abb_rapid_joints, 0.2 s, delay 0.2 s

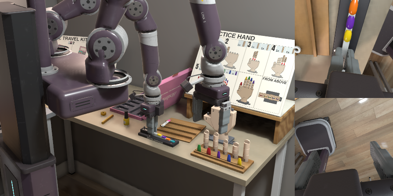R joints 41 16 31 116 0 17 -41, 284 -385 1012, 0 0 -100, 0 -100 0, 94. L joints -32 59 28 86 1 7 -44, 366 -1 814, -1 0 -100, -97 -26 1, 9. Torso joints 827. Base. Camera -478 -1083 1494, 56 74 -37, 80 -61 -1
T_ROB_R: MoveAbsJ [41.2,16.0,31.3,115.9,0.0,16.9,-41.3], vmax, fine, tool0;
T_ROB_R: g_MoveTo 94.0;
T_ROB_L: MoveAbsJ [-31.7,59.4,28.1,86.4,0.6,6.5,-43.9], vmax, fine, tool0;
T_ROB_L: g_MoveTo 9.1;
Set_torso [827.0];
Set_base [0.0,0.0,0.0];

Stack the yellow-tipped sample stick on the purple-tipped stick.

T_ROB_L: MoveAbsJ [-31.7,59.5,28.1,86.3,0.5,6.2,-43.8], vmax, fine, tool0;
T_ROB_L: g_MoveTo 24.1;
Set_base [-0.1,0.0,0.0];
